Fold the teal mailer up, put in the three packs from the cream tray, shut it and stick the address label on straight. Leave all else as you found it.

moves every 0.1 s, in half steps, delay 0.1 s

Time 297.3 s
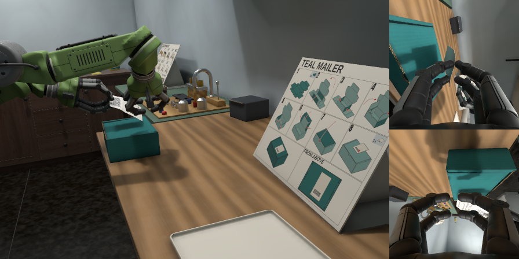C516 R458554514489573568403508476012t519486631i518514630m482514631r482486631e388512458 L426549531590530531534406494000t518508646i518492647m482485648r482508647e295544527

L500510492483496485500
L499512490483498485500
L501514490481500485500
L501516490481500485500
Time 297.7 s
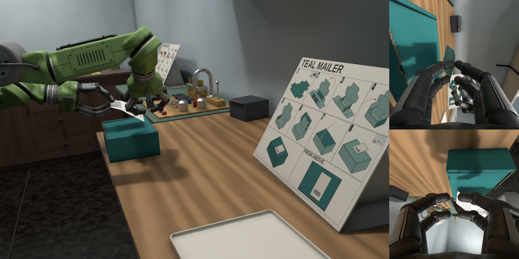C516 R458554514489573568403508476012t519486631i518514630m482514631r482486631e388512458 L427552529593524529523403508000t518508646i518492647m482485649r482508647e294545527

L500518492483500487500
L498510494490502493500
L498502498
hold
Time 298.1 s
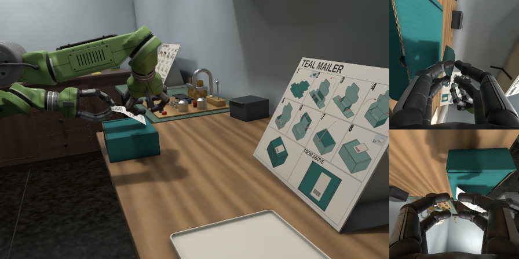C516 R458554514489573568403508476012t519486631i518514630m482514631r482486631e388512458 L428554527594521526517403516000t518508646i518492647m482485648r482508647e293546528

hold
hold
hold
R492500508 L496508500496496500500
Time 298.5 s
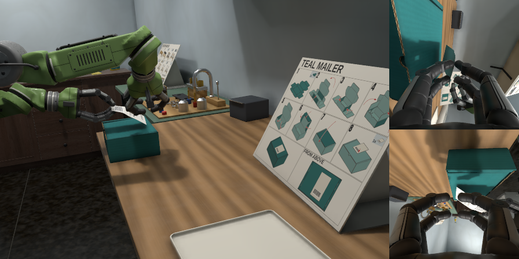C516 R458554514489573568403508476012t519486631i518514630m482514631r482486631e388512458 L428554527594521526517403516000t518508646i518492647m482485649r482508647e293546528

R489504517 L496516500492494502500
R489506519 L496518500492496506500
R489506519 L496518500493498510500
R489504519 L498516500495500514500
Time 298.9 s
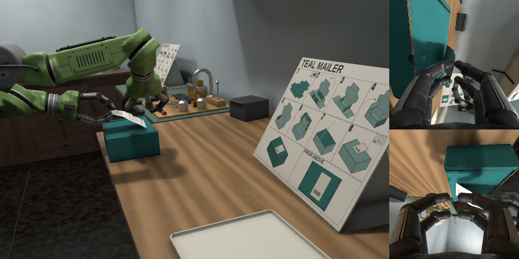C516 R456556517489573568403508476012t519486631i518514630m482514631r482486631e387513459 L427558527593526528520404521000t518508646i518492647m482485648r482508647e294546527

R489504519 L498512500495502514500
R489506519 L496510502495502514500
R489506517 L496510502495502514500
R493502510 L498508500495502512500
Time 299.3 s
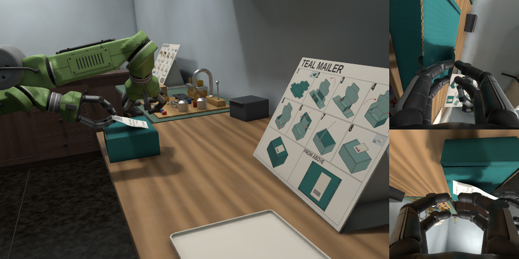C516 R454557521489573568403508476012t519486631i518514630m482514631r482486631e386514461 L427562527589538525532408525000t518508646i518492647m482485648r482508647e296545527

R494498504 L498508500497502512500
L498502500498502508500
hold
hold
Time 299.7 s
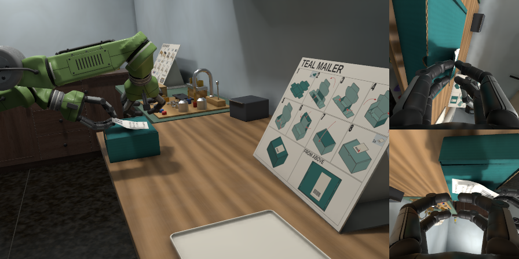C516 R454557522489573568403508476012t519486631i518514630m482514631r482486631e385514461 L427563527587543524537411526000t518508646i518492647m482485648r482508647e297544527

R500498496 L498492502500498492500
R502498492 L498484502501496486500
R501496490 L498482500503494484500
R501496490 L500480500503494484500
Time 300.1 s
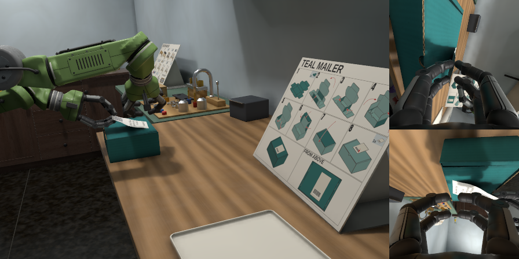C516 R455557521489573568403508476012t519486631i518514630m482514631r482486631e386514461 L427561528589536526529408526000t518508646i518492647m482485648r482508647e296545527

R503496490 L500480500503492484500
R501496490 L500480500503492484500
R500496494 L500482502501492484500
L500484502501492484500
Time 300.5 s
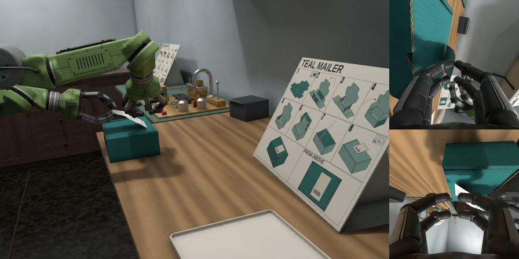C516 R456557518489573568403508476012t519486631i518514630m482514631r482486631e387514460 L428556528591525532517405526000t518508646i518492647m482485648r482508647e296545526

L498488500501494490500
hold
hold
hold
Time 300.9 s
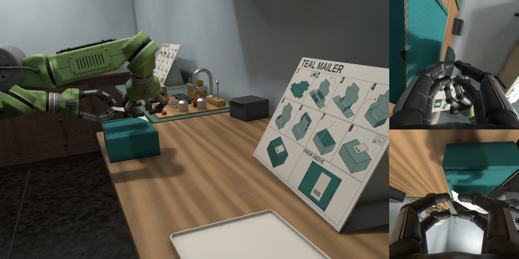C516 R456557519489573568403508476012t519486631i518514630m482514631r482486631e387513460 L428555528591521535512404525000t518508646i518492647m482485648r482508647e296545526

hold
hold
hold
hold
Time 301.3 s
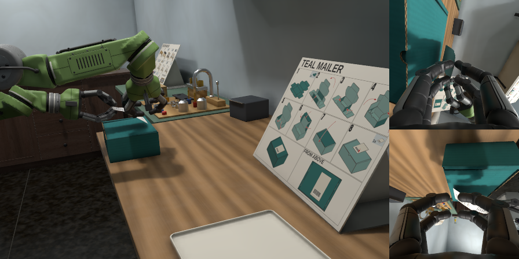C516 R456557519489573568403508476012t519486631i518514630m482514631r482486631e387513460 L428555528591521535512404525000t518508646i518492647m482485648r482508647e296545526

hold
L496508500498500502500
L496516500496502504500
L496518500496502508500
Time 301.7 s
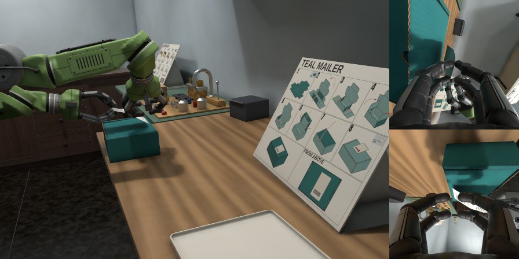C516 R456557519489573568403508476012t519486631i518514630m482514631r482486631e387513460 L428556528591522534513404526000t518508646i518492647m482485648r482508647e296545526

L494516500497502510500
L494514500495502512500
L496510500495504512500
L496508500495504512500
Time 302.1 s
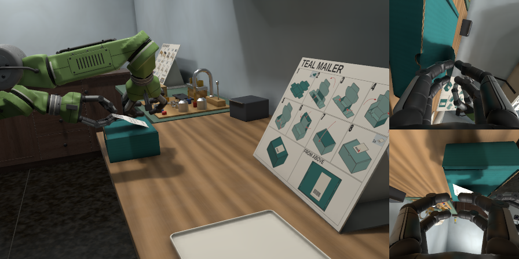C516 R456557519489573568403508476012t519486631i518514630m482514631r482486631e387513460 L427560528590531532521407529000t518508646i518492647m482485648r482508647e296545526

L496508500493502514500
L496506502493502514500
L496506500495502512500
hold
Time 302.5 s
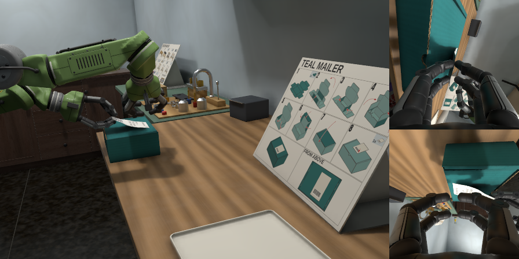C516 R456557519489573568403508476012t519486631i518514630m482514631r482486631e387513460 L427563528587541528531411533000t518508646i518492647m482485648r482508647e297544527

L498498500500502502500
hold
hold
R487500523
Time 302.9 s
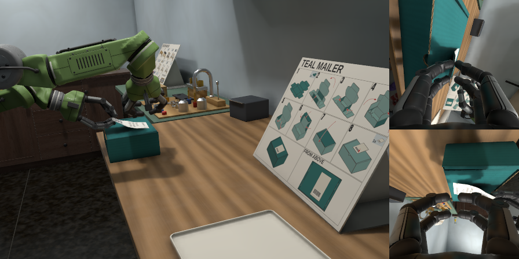C516 R456557519489573568403508476012t519486631i518514630m482514631r482486631e387513460 L427563527586543527534412533000t518508646i518492647m482485648r482508647e298544527

R479504545
R473504554
R473504554
R477508545
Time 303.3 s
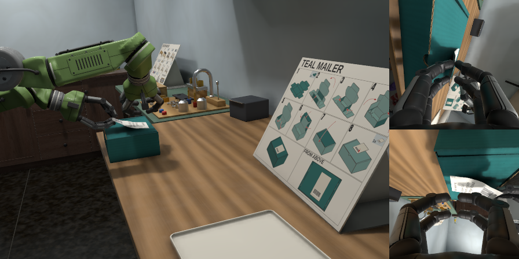C516 R451558529489573568403508476012t519486631i518514630m482514631r482486631e384515464 L427563528586543527534412533000t518508646i518492647m482485648r482508647e298544527

R482512537
R488520529
R491522521
R491524519
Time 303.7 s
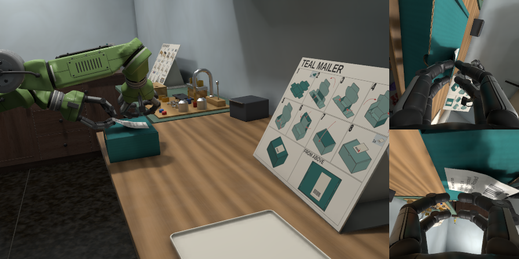C516 R449562536489573568403508476012t519486631i518514630m482514631r482486631e383517467 L427563527586543527534412533000t518508646i518492647m482485648r482508647e298544527

R493524514
R493522510
R494518506
R496516502
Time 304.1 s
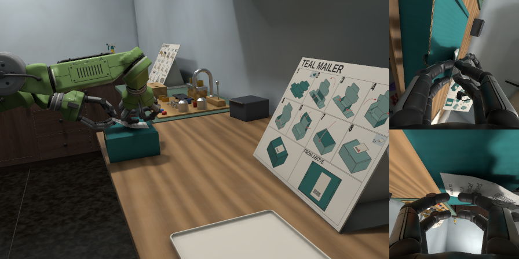C516 R448568538489573568403508476012t519486631i518514630m482514631r482486631e382518468 L427563528586543527534412533000t518508646i518492647m482485648r482508647e298544527

R498516500
R498516500
R496516500
Ri500500501 Lm500502499
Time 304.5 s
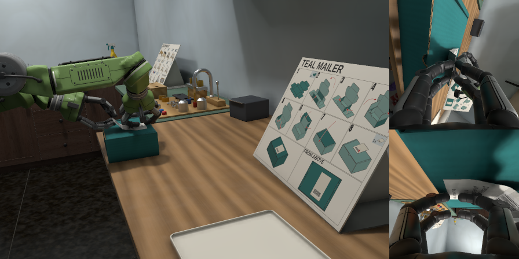C516 R448570539489573568403509476013t519486630i518514629m482514631r482486631e383518469 L427563528586543527534412532000t518508646i518492647m482482649r482508647e298544527

R496516498 Lm500504499
Rt499500500i500500502 Lm500506499
hold
Ri500500503 Lt500503500i500497500m500506497r500503500
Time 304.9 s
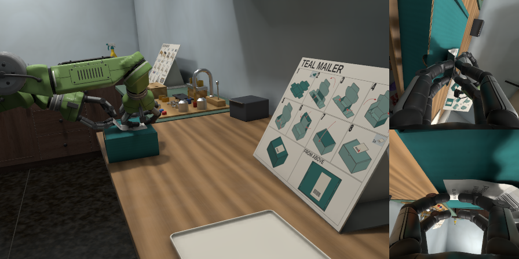C516 R448570539489573568403508476012t518486630i518514629m482514631r482486631e383518469 L427563528586543527533412533000t518508646i518492647m482484649r482508647e298544527

Lt500509500i500491500m500500496r500509500
Ri500500503 L498498500
Rt501500500 Lm500500496
Ri500500503 Lm500502497
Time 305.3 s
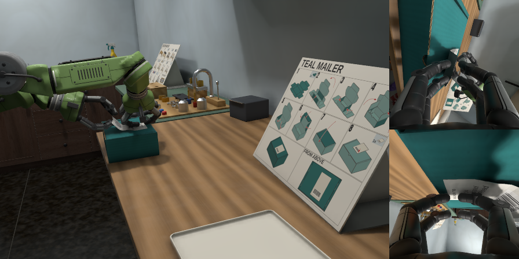C516 R448570539489573568403508476012t518486630i518514630m482514631r482486631e383518469 L427563528586543528534412532016t518516646i518484647m482481647r482516647e298544527

hold
Ri500500504 L498498498498500500500m500504498
Lm500505498
L496498498m500504499
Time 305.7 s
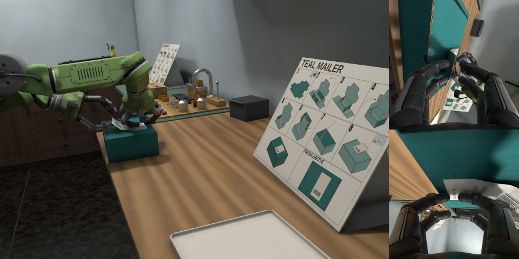C516 R448570538489573567403508476012t519486630i518514630m482514631r482486631e383518469 L427563528586543528533412533018t518517646i518483647m482481646r482517647e298544527

L492498498m500503500
L490502499
L490502499
L492502498
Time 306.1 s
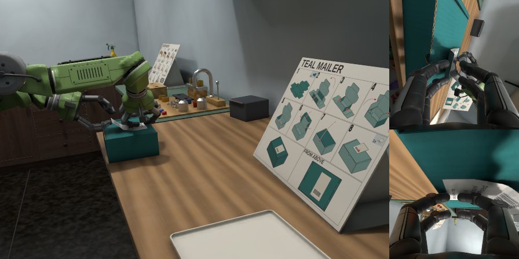C516 R448570538490573568403508476012t519486630i518514630m482514631r482486631e383518469 L425563527586543527533412533018t518517646i518483647m482483646r482517647e296544527

L496500498
L498500500
hold
Ri500502504
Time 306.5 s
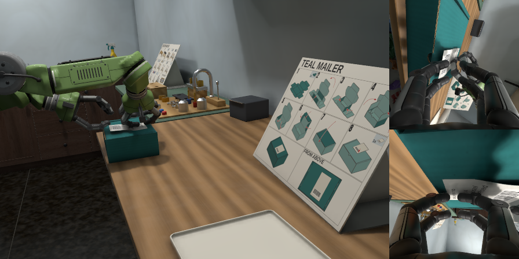C516 R448570538490573568403508476012t519486630i518514630m482514631r482486631e383518469 L424563527586543527533412533018t518517646i518483647m482483646r482517647e296544527

hold
hold
L502502500
L504502500
Ri500502504
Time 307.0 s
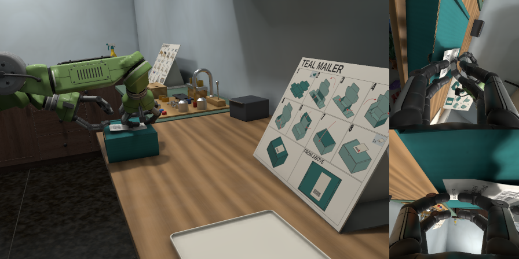C516 R448570538490573568403508476012t519486630i518514630m482514631r482486631e383518469 L424563527586543527533412533018t518517646i518483647m482483646r482517647e296544527

hold
hold
R496516500500500504500i500503504 L482500499504502504500
R496516500498500508500 L464496498508504508500
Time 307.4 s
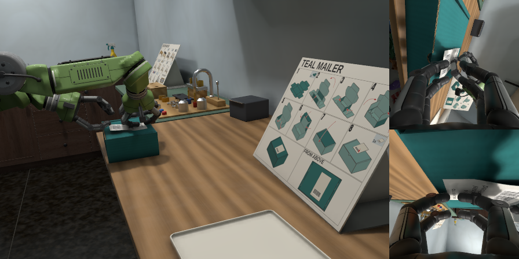C516 R448570538489573567403507476012t519486630i518514630m482514631r482486631e384518469 L423563527586544527535412532018t518517646i518483647m482483646r482517647e295545527

R496516500499498510500 L458492504511506511500
R496516500499498510500 L455490515511508513500
R496516500498500508500i500503505 L450484537511510517500
R494512498t499499502 L447478559511512521500
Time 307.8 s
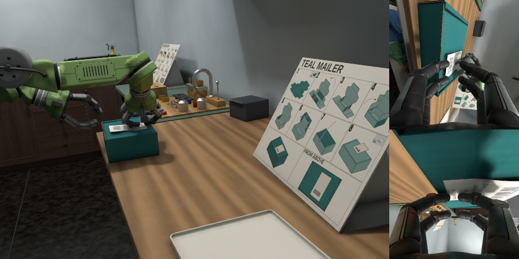C516 R448570539484573566403501476012t519487629i518514630m482514631r482486631e387515470 L414561529583549526544413523018t518517646i518483647m482483646r482517647e289545528

R494496498500500500500 L456474575507510520500
R490480499502500496500 L469474584503504514500
R470472494i500504502 L477474587499500510500
R449478485502500496500t501500500i500500498 L477474585498500506500
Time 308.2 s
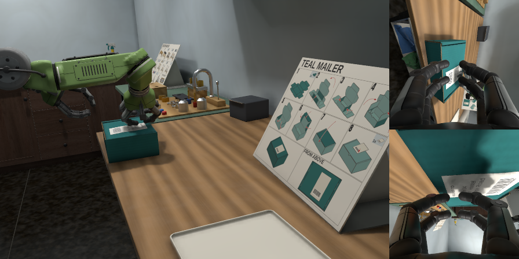C516 R446567538485573566403502476015t518485631i518517635m482514631r482486631e383517468 L405556548577559523556419517018t518517646i518483647m482483646r482517647e283544532

R445500483t501500499i500498496 L477472585498500506500
R455520487502498500500 L477472585498498506500
R476530493 L479476587498498506500
R494528498 L485480583498500506500e525496519
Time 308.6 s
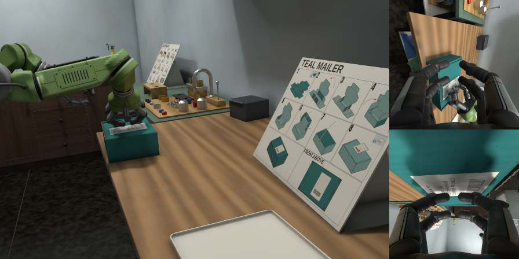C516 R437570535486573567403504476013t519486630i518515631m482514631r482486631e374524465 L400550567575562522560422519018t518517646i518483647m482483646r482517647e286542534

R498520500 L491486551500500506500e519498515
L495494516e508500506
Le500500500
Rt499499502
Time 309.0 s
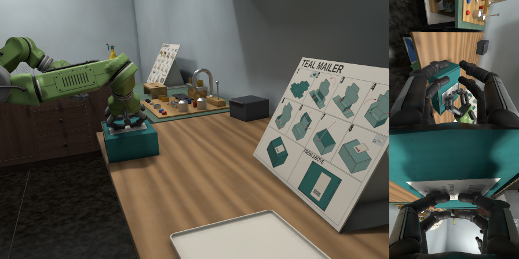C516 R437570535486573567403504476012t519486629i518514629m482514631r482486631e374524465 L399548573573564522562423519018t518517646i518483647m482483646r482517647e288542536

hold
Ri500500502
Rt500499502
hold
Ri500500503
Rt500498502 L502500498
hold
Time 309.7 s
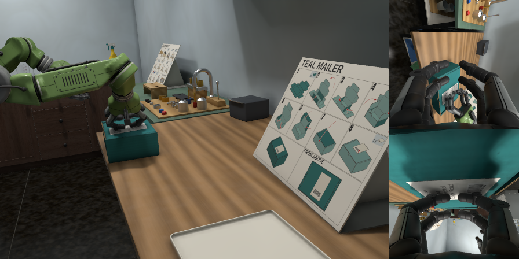C516 R437570535486573567403504476012t518486630i518514630m482514631r482486631e374524465 L399548573573564522562423519018t518517646i518483647m482483646r482517647e288542536

hold
Rt501498502
hold
R498504498i500501503
R498488498
R488478495
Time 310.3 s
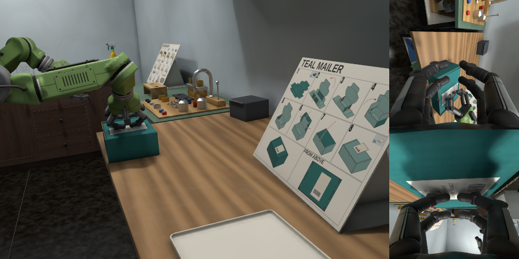C516 R437570535486573567403503476013t519485632i518514632m482514631r482486631e374524465 L400549573573565522562424519018t518517646i518483647m482483646r482517647e288542536

R467476490i500501500
R457490486t500501499i500500498
R465510490
R480522495
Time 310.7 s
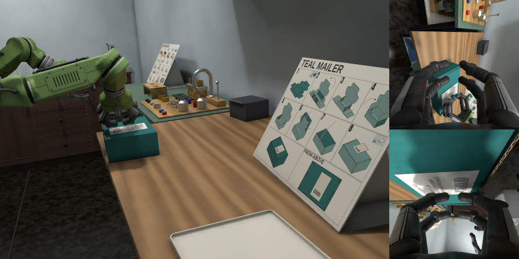C516 R431567533486573567403504476014t519485632i518514632m482514631r482486631e369526463 L399548573573564522562424519018t518517646i518483647m482483646r482517647e288542536

R492526498
R500520500 L500500500
R498514498
R496504496
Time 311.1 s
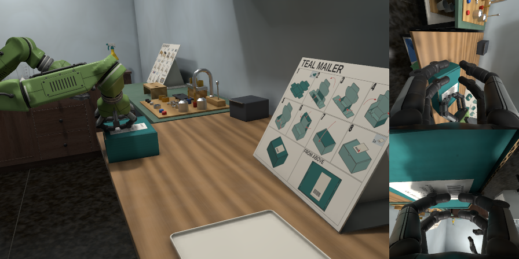C516 R430570533486573567403504476011t519487630i518514630m482514631r482486631e367528463 L399548573573564522562423519018t518517646i518483647m482483646r482517647e288542536

R498490496t499498501
R498476498
R500464500
R498470498
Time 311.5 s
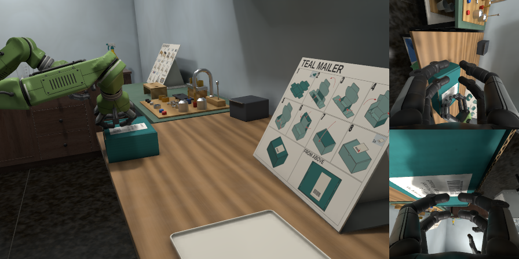C516 R430566533486573567403503476013t518485631i518514631m482514631r482486631e367527463 L400549573573565522562424519018t518517646i518483647m482483646r482517647e288542536

R496482500t500501500
R496494500
hold
hold
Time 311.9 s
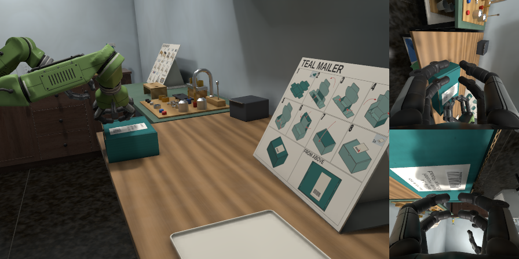C516 R429564533486573567403503476012t518486631i518514631m482514631r482486631e367526463 L399548573573564522562424519018t518517646i518483647m482483646r482517647e288542536

hold
R504476472502500496500t501497500i500503500m500503500r500497500 L492494504t500503500i500497500m500497501r500503500
R509452443502500492500t501491500i500508500m500508500r500491500 L486490509t500509500i500492500m500491501r500509500
R508448431502500492500t500486500i500513500m500513500r500486500 L484486509t500513500i500487500m500486500r500513500
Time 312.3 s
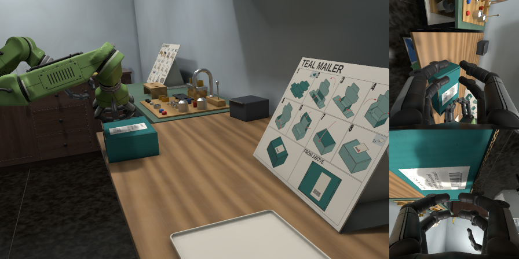C516 R431559527488573567403506476018t519483631i518517631m482517631r482483631e366525460 L398548574573564522562424519024t518520647i518480647m482481647r482520647e288542536

R510456427t500487500i500514500m500514500r500486500 L485486511
R512462425 L487488511
R514466423500498500500t500496500i500505500m500505500 L487490511
R514466423 L487488513
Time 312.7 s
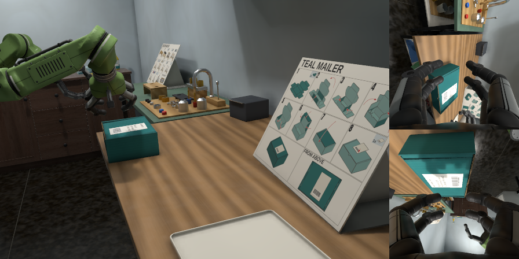C516 R434551511490573568403509476044t519470631i518530631m482530631r482470631e366523454 L395545576573564522562424519044t518530647i518470647m482470646r482530647e287541536

R510468427 L487488511
R503480456500500500500 L490492505
R499492484
hold
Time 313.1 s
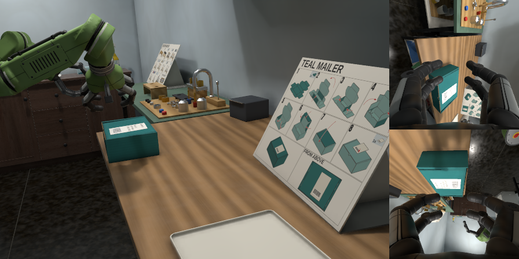C516 R435547500490572568403509476045t518469631i518530631m482530631r482469631e367520451 L394543578573564522562424518045t518530647i518470647m482469646r482530647e287541536

L498500502
hold
hold
L496498500
L494496500
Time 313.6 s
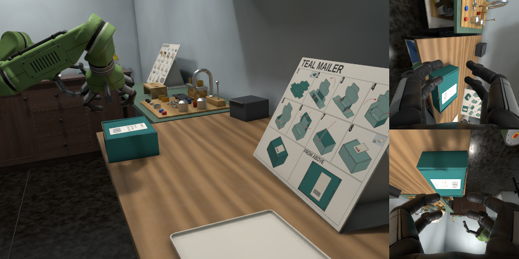C516 R436547501490573568403509476045t518469631i518530631m482530631r482469631e367520451 L394544578573564522562424519045t518530647i518470647m482469646r482530647e287541536

hold
hold
hold
L498500500
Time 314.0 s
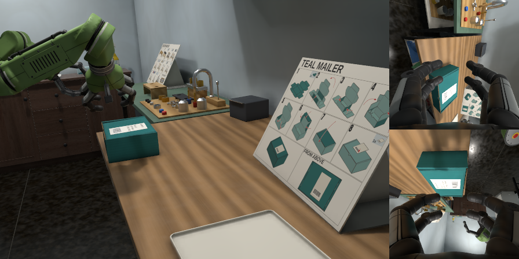C516 R435547501490573568403509476045t518469631i518530631m482530631r482469631e367520451 L393543578573564522562424519045t518530647i518470647m482469646r482530647e286541536

hold
hold
hold
hold
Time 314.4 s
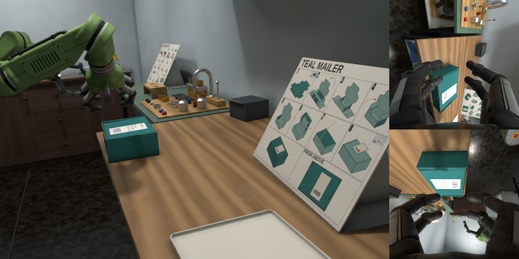C516 R435547501490573568403509476045t518469631i518530631m482530631r482469631e367520451 L394543578573564522562424519045t518530647i518470647m482469646r482530647e286541536

hold
hold
hold
hold
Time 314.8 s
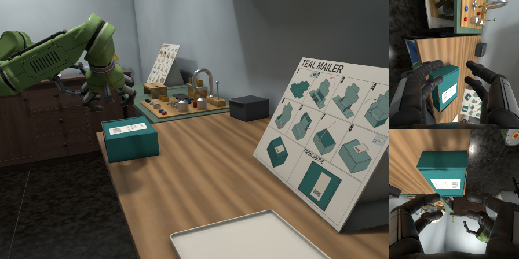C516 R435547501490573568403509476045t518469631i518530631m482530631r482469631e367520451 L393543578573564522562424519045t518530647i518470647m482469646r482530647e286541536

done
